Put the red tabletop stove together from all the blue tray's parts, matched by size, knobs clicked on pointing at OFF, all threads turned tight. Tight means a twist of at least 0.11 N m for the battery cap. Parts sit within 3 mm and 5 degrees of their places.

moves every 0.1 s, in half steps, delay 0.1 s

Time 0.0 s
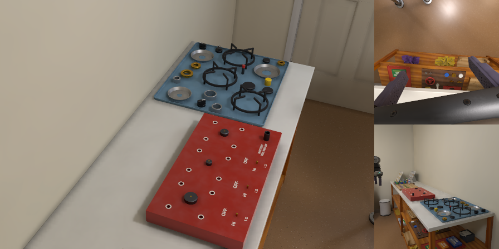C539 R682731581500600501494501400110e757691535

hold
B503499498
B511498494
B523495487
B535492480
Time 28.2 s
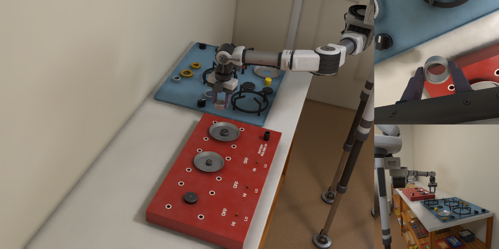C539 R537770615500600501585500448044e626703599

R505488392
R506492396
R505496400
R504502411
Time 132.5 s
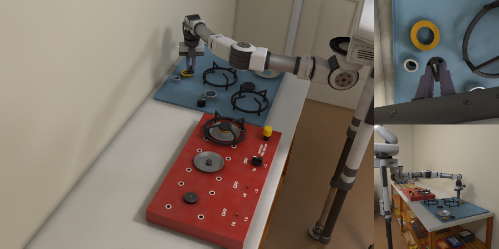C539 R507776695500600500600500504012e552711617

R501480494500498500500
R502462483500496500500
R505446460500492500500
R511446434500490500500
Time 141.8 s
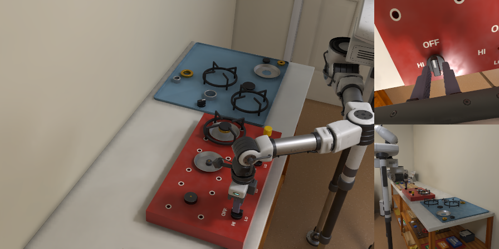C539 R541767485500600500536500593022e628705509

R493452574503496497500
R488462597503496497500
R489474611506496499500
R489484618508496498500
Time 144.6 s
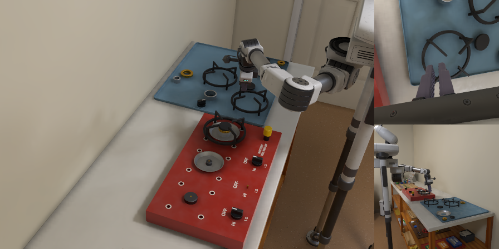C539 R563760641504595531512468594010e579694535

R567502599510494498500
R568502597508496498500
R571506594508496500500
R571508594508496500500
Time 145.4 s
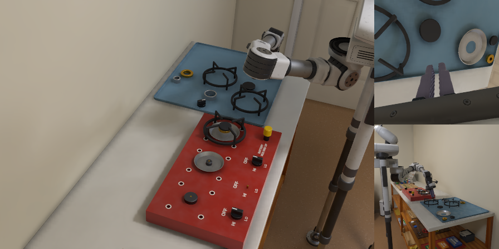C539 R591764680503591540506460591010e556690575

R551544578506496501500e469532612
R537550571506496501500
R522560567506496501500
R512562559
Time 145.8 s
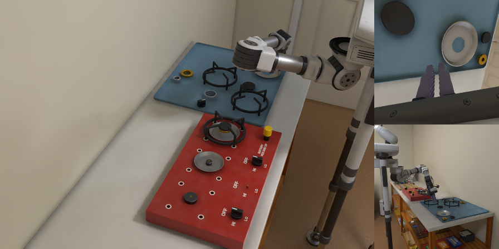C539 R599774695502590544503456590010e551698596

R504554542504498499500
R502536524
R500518508
hold
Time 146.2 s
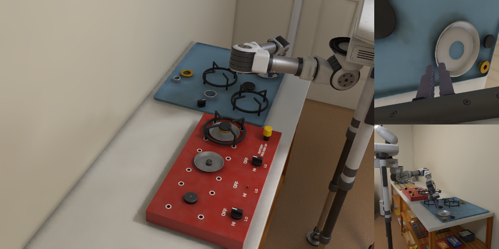C539 R600783701502589545502455589010e550706603

hold
R498516511
R498534519e502520526
R499540521
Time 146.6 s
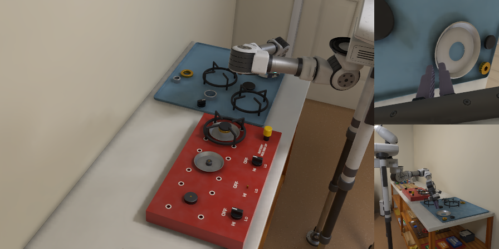C539 R600786702502589545503455589010e550708605

R500528516
R500514508
R500506502
hold
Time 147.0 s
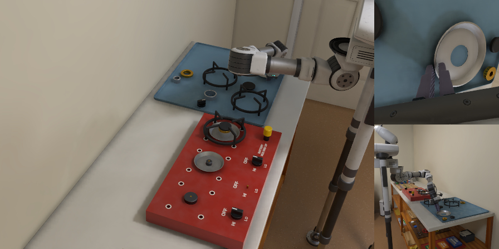C539 R600790705502589545503455589010e550710607

R500500500500500500491
hold
hold
hold
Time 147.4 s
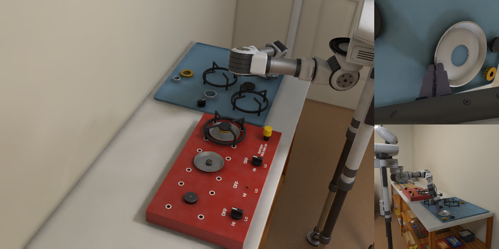C539 R600790705502589545503455589003e550710607

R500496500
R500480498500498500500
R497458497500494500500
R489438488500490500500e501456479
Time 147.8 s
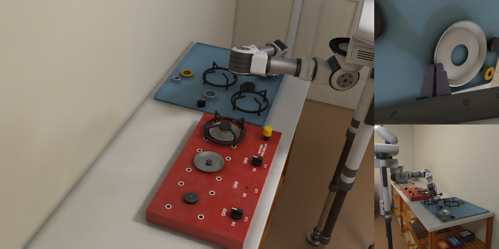C539 R599786704501589545501455589003e550708606

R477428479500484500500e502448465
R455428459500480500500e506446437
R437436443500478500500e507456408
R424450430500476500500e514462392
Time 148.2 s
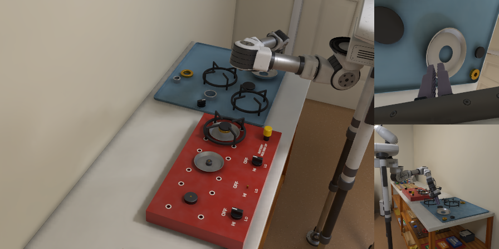C539 R592772697495589545490455589000e551698594

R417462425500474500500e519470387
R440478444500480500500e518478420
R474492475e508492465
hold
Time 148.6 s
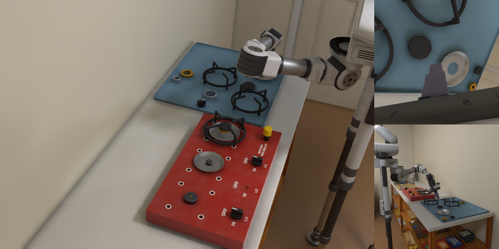C539 R580767686489589544478454586000e554694578

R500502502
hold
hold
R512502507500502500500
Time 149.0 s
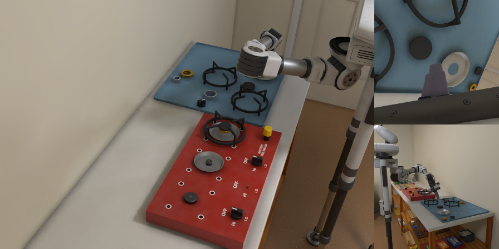C539 R580767686489589544479455586000e554694578

R524508515500504500510
R542526523500506500500
R554546528500506500500
R561560533500508500500
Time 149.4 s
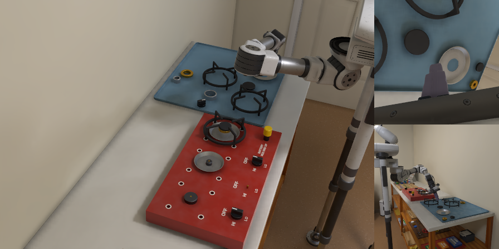C539 R587772690491589545482455587003e552697587

R561562533500510500500
R550550527500508500500
R535534518500506500500
R516518508
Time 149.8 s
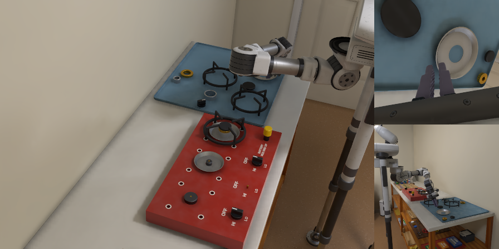C539 R597782696493589545486455588010e550706599

R507506503e500500508
Re500494502
hold
hold
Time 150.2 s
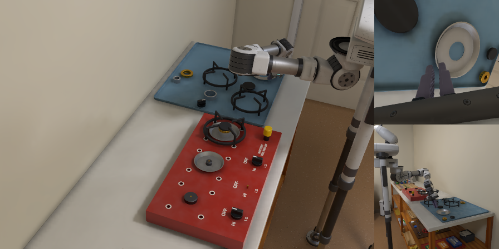C539 R598783696493589545487455588010e550706600

R498518509
R498534517
R499540521
R497530515
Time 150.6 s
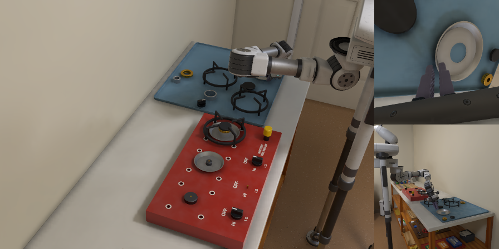C539 R598788699493589545487455588010e550710603

R498516509
hold
R500500500
R500500498500500500490
hold
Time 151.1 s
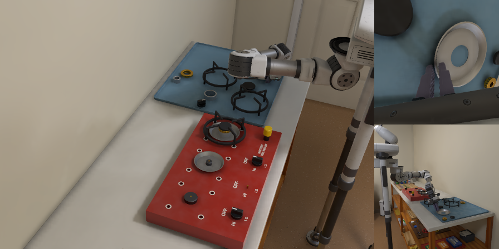C539 R598790700493589545487455588010e550712604

R500500500
hold
R500498500
R500480500e500480498
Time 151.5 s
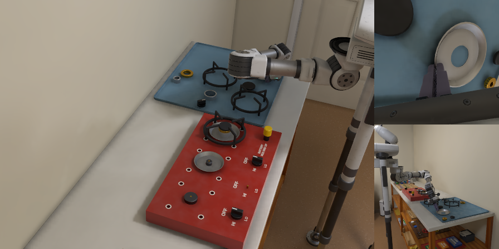C539 R598790700493589545487455588003e550712604

R500458498500498500500e501464496
R494430493500492500500e504450489
R484416485500484500500e504444474
R464410471500480500500
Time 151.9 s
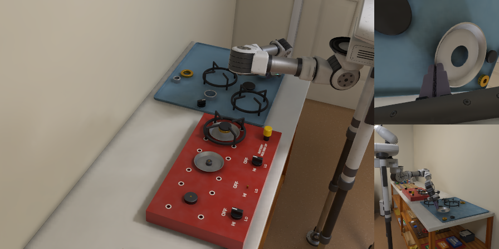C539 R597780699492589544484455588003e550703602

R448420455500478500500
R432434440500478500500
R422450430500476502500
R417464425500476502500e526472385
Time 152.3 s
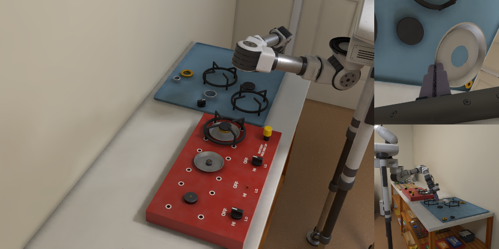C539 R586765689485589543470455584003e553694584

R416474421500476500500e533482385
R415482417500474500500e540486390
R416488415500472500500e543494395
R418492414500472500500e548494400
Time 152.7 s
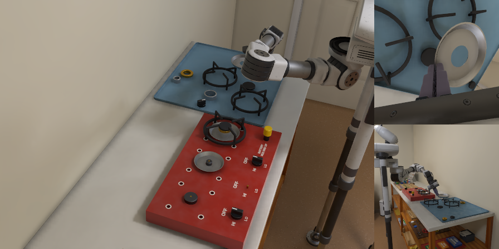C539 R569760673478589540456455578003e561691561

R418494414500472500500
R420496412500472502500
R423496409500470502500
R426496404500470500500
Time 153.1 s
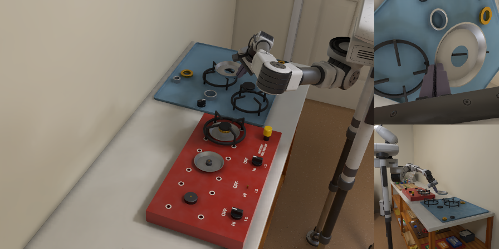C539 R553759655471589535442454568003e572692544

R428494404500470500500
R431494401500468500500e560496443
R437496400500468500500e561492446
R440496395498468500500
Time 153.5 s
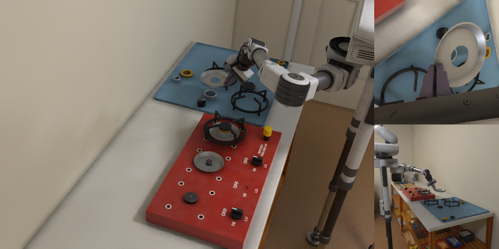C539 R540758635464589528429455553003e584691531

R444496394498468500500
R448494391500468500500
R453494390500468502500
R457494387500468502500
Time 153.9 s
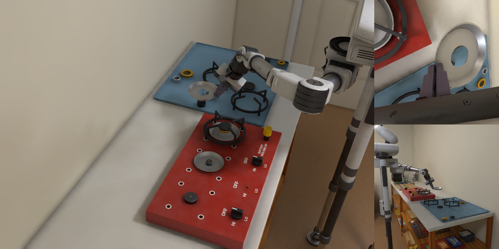C539 R529757613459589519419455537003e596692522

R463496387500468500500
R467496385500468500500
R472496383498468500500e557492478
R476494382498468500500
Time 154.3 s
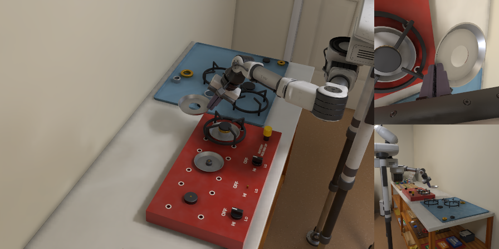C539 R522756590456589510413455518003e608692517

R478494382500470500500
R482494381500470500500
R488496380500470500500
R492496381498472500500
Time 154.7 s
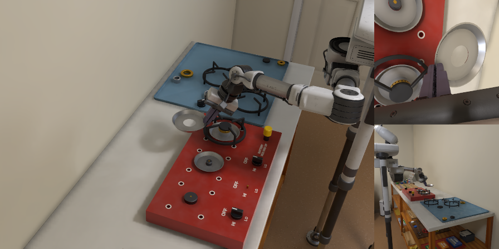C539 R518755566455589500411455499003e618692513

R494496380498472500500
R497498382500474500500
R499500381500474500500
R499506381500474502500
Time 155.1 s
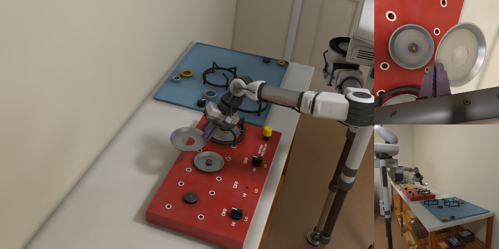C539 R518755542456589492412455482003e627693511

R501510381499474502500
R502522385498476500500
R503532390498478500500
R503548409500480500500
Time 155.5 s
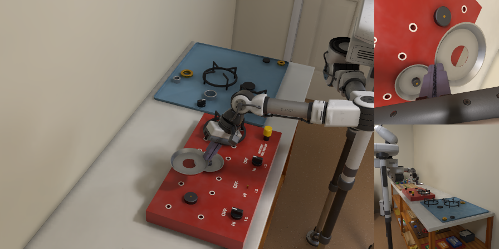C539 R518758519458589484417455468003e631697510

R502558430500482500500e501524496
R501556461500486500500
R502542481498490500500
R503522495
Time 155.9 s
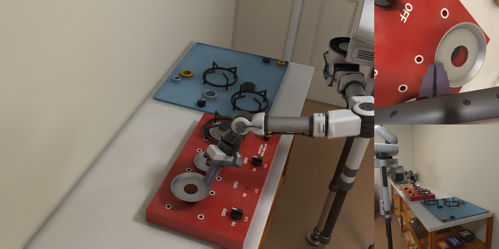C539 R519769506460589479421455458003e630701509

R502508500
hold
R500500500
hold
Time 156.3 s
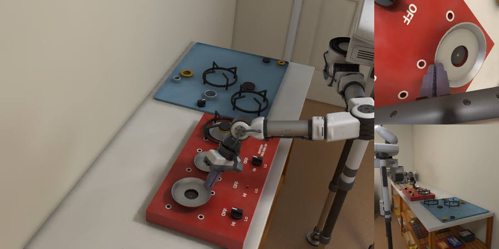C539 R519771506460589478422455458003e631702509

hold
R500502498500500502500
R500506498
R500506498
R500506498
R500508498
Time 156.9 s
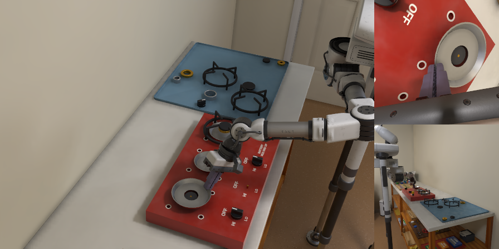C539 R519772506460589479422454457003e631703509

R500512500
R498512500
R498510500
R500510500
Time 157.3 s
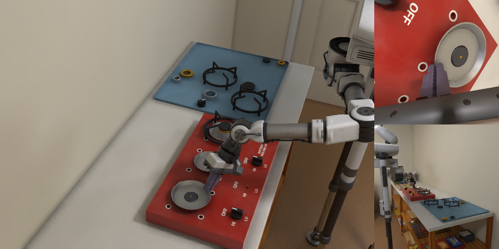C539 R519774505460589478422454458003e630704509

R500510500
R500512500
R500510500
hold
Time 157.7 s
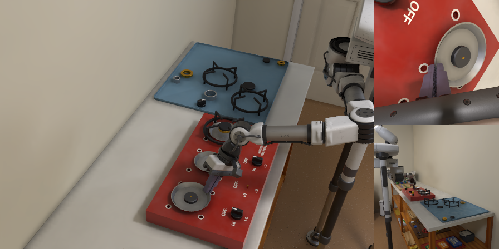C539 R519776505460589479422454458003e630705509

hold
R500502500502500500510
R500502500502500500507
hold
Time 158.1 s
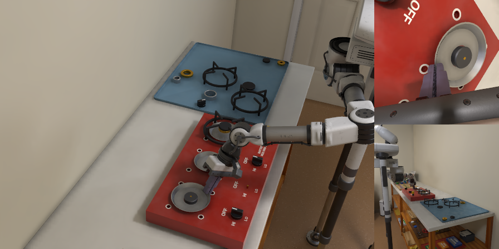C539 R519776505459589479422454457003e630705509

hold
hold
hold
R505490503
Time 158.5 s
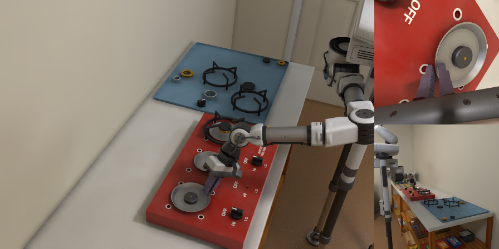C539 R519777505460589479422455457010e630705509

R512474505
R523450517500502498540
R532430531501506496540
R537424551503508495540
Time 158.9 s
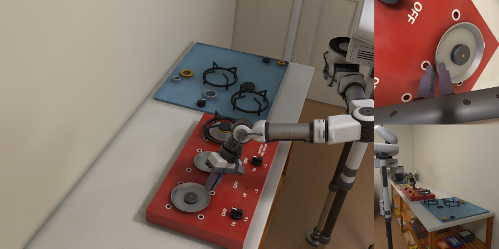C539 R522770508460589479421455458010e634700509

R535430572503510493540
R530444592503512493540
R522458604502514491536
R516474611504514491500
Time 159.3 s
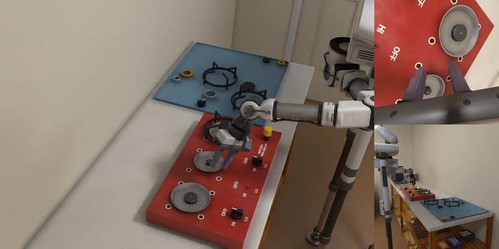C539 R528757523462591484417459463054e637691511

R511486617504514491500
R507496617504512491500
R503502616504514491500
R501506617504514491500
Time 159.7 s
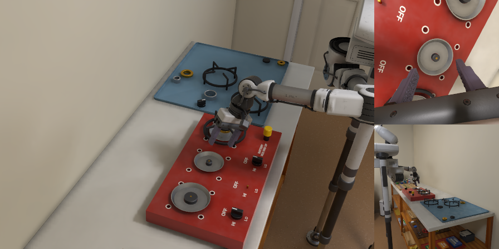C539 R530754546467594489411465470068e628687513

R501508617504514491500
R501510617502514489500
R501510617502516489500
R501510617502516489500
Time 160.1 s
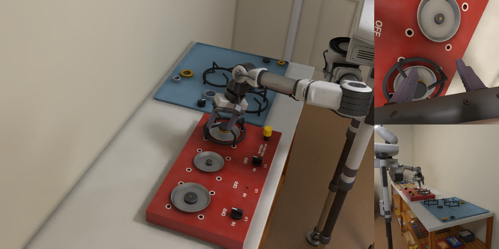C539 R530756569472596494407472479068e612685517

R500510615504514489500
R500508615502514489500
R500508615502516491500
R500508615502516491500
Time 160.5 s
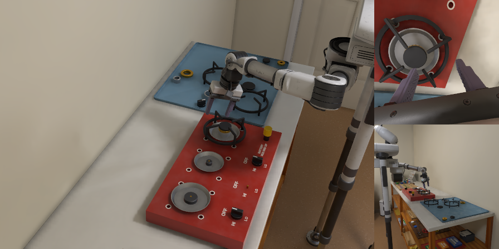C539 R530758593479598497403479488068e595685526

R500510615502514489500
R501510617500514490500
R500510615500514492500
R502510615500514492500
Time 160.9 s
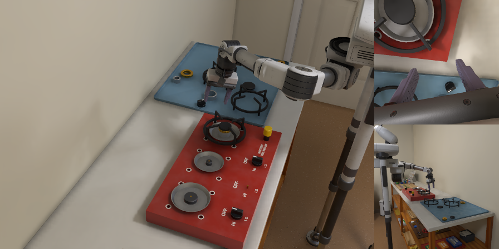C539 R530760616485599499401485498068e577686540

R500510615500514490500
R500514615500514490500
R500522613500514492500
R501530609500512492500
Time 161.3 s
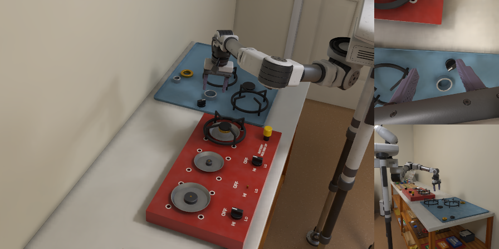C539 R529762639492600500401492508068e563689558

R500538607500512492500
R502552594501512494500
R501564576501510494500
R499564549501508496500
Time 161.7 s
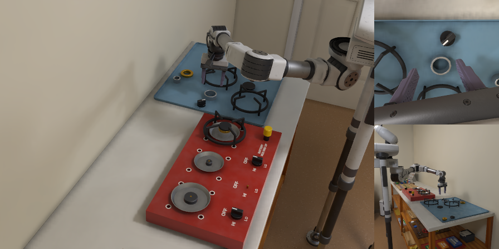C539 R529771659498600500401498516068e554696576

R500554525500506498500
R500534508500504500500
R500516502
hold
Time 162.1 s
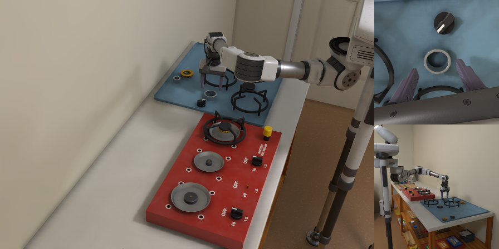C539 R530781664500600500402500520068e553701580

hold
hold
R498522500e497520503
R498544500
R500552500
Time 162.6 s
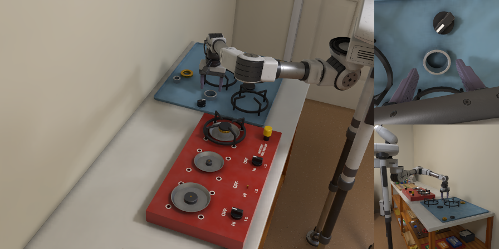C539 R529783664499600500402499520068e552704580

R498538500
R500520500
R500508500
hold
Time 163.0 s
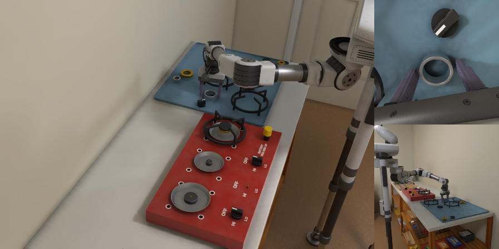C539 R529790664500600500402500520068e552707580

R500500500500500500482
hold
hold
hold
hold
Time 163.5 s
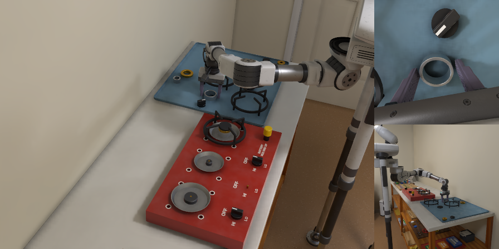C539 R529790664500600500402500520055e552707580

hold
R500496500
R500480500
R500456498
R498428490
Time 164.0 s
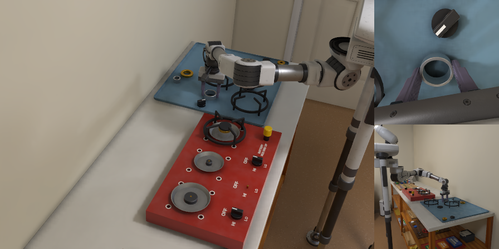C539 R529788664499600500402499520054e552704580

R497410478
R493408454
R491416434500500498500
R486434413
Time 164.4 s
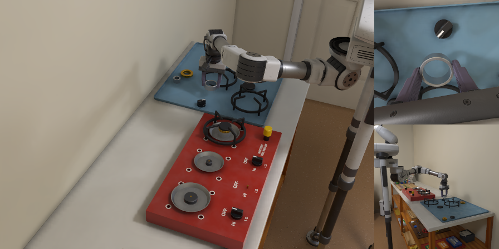C539 R528771658499600500402499520054e556695572

R485448401
R485464391
R484474387e546490415
R483482385e549498419
